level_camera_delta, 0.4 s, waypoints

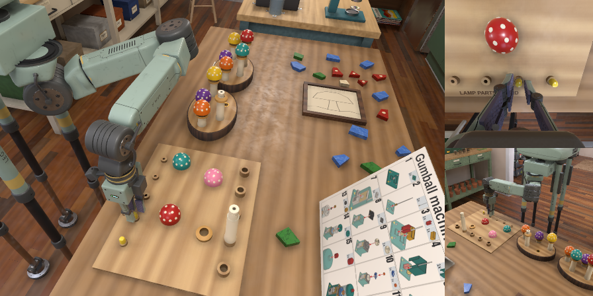R -194 643 403, 0 100 0, -22 0 -98, 21. Base. Camera 689, 3 71 70, 100 -5 0

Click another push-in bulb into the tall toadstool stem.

R500507500500500500479 B500500500
